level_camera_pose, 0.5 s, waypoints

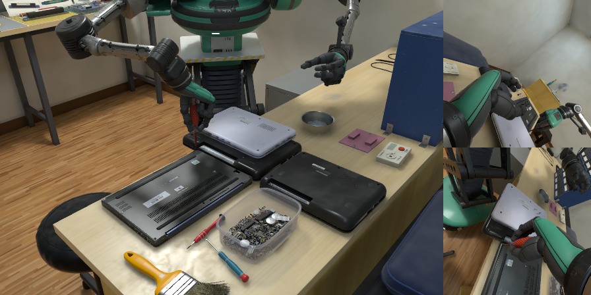R -80 491 935, -7 99 -14, 80 14 58, 9, tips 16 33 124, 24 58 125, 6 56 125, -10 43 56, -22 42 51. L 239 377 1041, -89 2 -46, -46 3 89, 42, tips 15 -18 124, 23 -75 126, 6 -75 125, -10 -40 66, -21 -39 60. Base. Camera 584, -1 51 86, 100 2 0
R480623484493599486580514558009t500500500i500500500m500500500r500500500l500500500 L560594510411502454454503589042t500500500i500500500m500500500r500500500l500500500 B500500500

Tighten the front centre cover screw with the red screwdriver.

R480624484492599487582514555001t502520493i497488495m500495497
